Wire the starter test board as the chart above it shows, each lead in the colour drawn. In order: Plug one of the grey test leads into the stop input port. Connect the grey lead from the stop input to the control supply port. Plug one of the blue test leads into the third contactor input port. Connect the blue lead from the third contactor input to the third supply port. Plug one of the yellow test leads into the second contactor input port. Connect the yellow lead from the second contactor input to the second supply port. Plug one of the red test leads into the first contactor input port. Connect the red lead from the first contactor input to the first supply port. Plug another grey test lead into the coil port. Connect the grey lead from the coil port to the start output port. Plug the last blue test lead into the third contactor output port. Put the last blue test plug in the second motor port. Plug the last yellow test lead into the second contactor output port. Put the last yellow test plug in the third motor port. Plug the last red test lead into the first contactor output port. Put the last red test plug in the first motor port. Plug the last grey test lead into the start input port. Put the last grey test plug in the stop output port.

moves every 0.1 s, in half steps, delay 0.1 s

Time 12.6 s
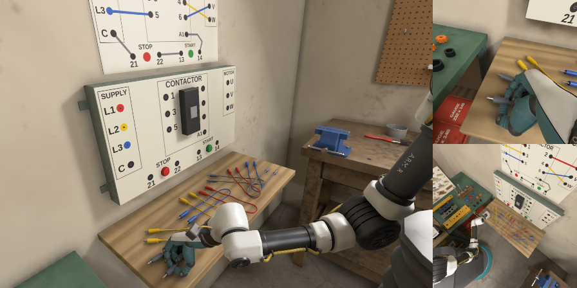C525 R468643355465587464428499569003t518533606i519559608m506543574r490540566l478539559e584600351

Rt501510495i502489494m500500497r500500497l501500497
Rt501515493i502486492m500500497
Rt501513494i502488494m500500497r500500497l501500497
Rt501514493i501487493m500500497r500500497
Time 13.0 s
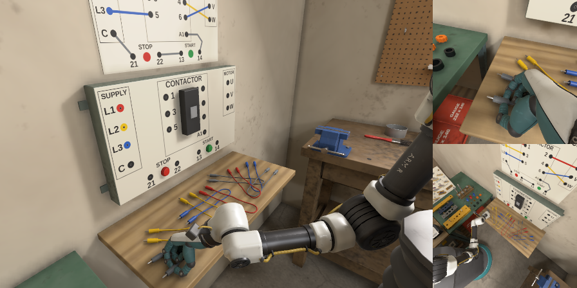C525 R468644355465587464428500569001t518534605i520557607m506543572r490540564l479539557e584600351

Ri501487492m500500497r500500497l500500498
Rm500500497r500500497l500500498
Rm500500497r500500497l500500498
hold
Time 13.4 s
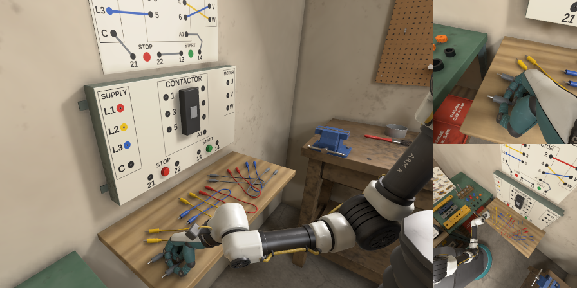C525 R468644355465587464428499569000t518535606i519557607m506543568r490540560l479539554e584600351

Rm500500497r500501498l500501498
R509492492
R517484486
R523476480t501512494i503488494m500501498r499501499l500501499
